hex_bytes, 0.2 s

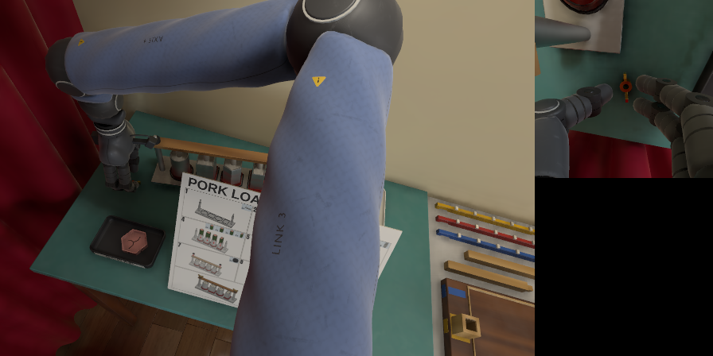R -254 738 465, 0 100 0, -6 0 -100, 26, tips 0 -25 176, 15 24 178, -15 23 178. Base. Camera 1608, 11 83 55, 99 -13 0

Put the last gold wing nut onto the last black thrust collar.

7FD7FA83E7FD7FE712D2F800800800800800800800800800800800800
